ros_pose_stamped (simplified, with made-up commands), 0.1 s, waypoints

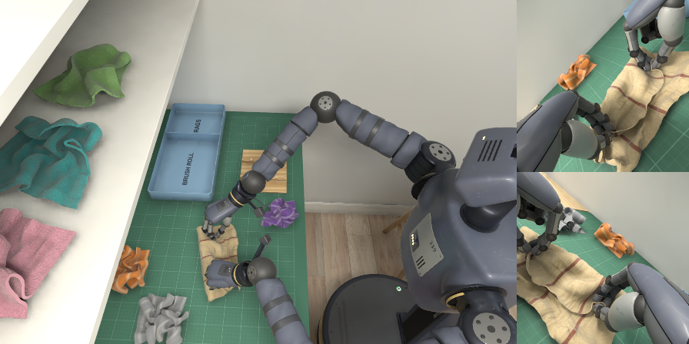R 673 -129 799, 16 22 -96, 89 39 24, 0, tips 16 42 123, 23 55 125, 6 54 124, -10 42 58, -22 41 52. L 641 20 802, 14 -4 -99, -95 27 -14, 0, tips 15 -42 123, 23 -54 124, 6 -54 124, -10 -42 57, -22 -41 52. Base. Camera 513 447 1840, 3 -63 -78, -100 -4 0
right_pose: {position: {x: 0.6731, y: -0.1289, z: 0.7990}, orientation: {x: 0.533, y: 0.834, z: 0.139, w: 0.010}}
right_gripper: {position: 0.0000}
right_thumb: {thumb_x: 0.0158, thumb_y: 0.0417, thumb_z: 0.1228}
right_index: {index_x: 0.0233, index_y: 0.0552, index_z: 0.1250}
right_middle: {middle_x: 0.0063, middle_y: 0.0542, middle_z: 0.1240}
right_ring: {ring_x: -0.0100, ring_y: 0.0420, ring_z: 0.0577}
right_little: {little_x: -0.0216, little_y: 0.0413, little_z: 0.0524}
left_pose: {position: {x: 0.6412, y: 0.0197, z: 0.8023}, orientation: {x: -0.601, y: 0.796, z: -0.056, w: 0.043}}
left_gripper: {position: 0.0000}
left_thumb: {thumb_x: 0.0153, thumb_y: -0.0417, thumb_z: 0.1230}
left_index: {index_x: 0.0233, index_y: -0.0545, index_z: 0.1243}
left_middle: {middle_x: 0.0064, middle_y: -0.0538, middle_z: 0.1242}
left_ring: {ring_x: -0.0098, ring_y: -0.0421, ring_z: 0.0572}
left_little: {little_x: -0.0217, little_y: -0.0414, little_z: 0.0521}
base: {forward: 0.0000, left: 0.0000, turn_left: 0.000}

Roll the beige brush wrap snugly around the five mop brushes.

right_pose: {position: {x: 0.6777, y: -0.1287, z: 0.7970}, orientation: {x: 0.535, y: 0.833, z: 0.142, w: 0.011}}
right_gripper: {position: 0.0011}
right_thumb: {thumb_x: 0.0154, thumb_y: 0.0434, thumb_z: 0.1225}
right_index: {index_x: 0.0230, index_y: 0.0541, index_z: 0.1237}
right_middle: {middle_x: 0.0063, middle_y: 0.0538, middle_z: 0.1240}
right_ring: {ring_x: -0.0105, ring_y: 0.0415, ring_z: 0.0582}
right_little: {little_x: -0.0212, little_y: 0.0407, little_z: 0.0524}
left_pose: {position: {x: 0.6473, y: 0.0195, z: 0.8019}, orientation: {x: -0.595, y: 0.801, z: -0.055, w: 0.043}}
left_gripper: {position: 0.0013}
left_thumb: {thumb_x: 0.0154, thumb_y: -0.0432, thumb_z: 0.1228}
left_index: {index_x: 0.0229, index_y: -0.0540, index_z: 0.1245}
left_middle: {middle_x: 0.0064, middle_y: -0.0535, middle_z: 0.1243}
left_ring: {ring_x: -0.0099, ring_y: -0.0420, ring_z: 0.0573}
left_little: {little_x: -0.0205, little_y: -0.0409, little_z: 0.0527}
base: {forward: 0.0000, left: 0.0000, turn_left: -0.001}
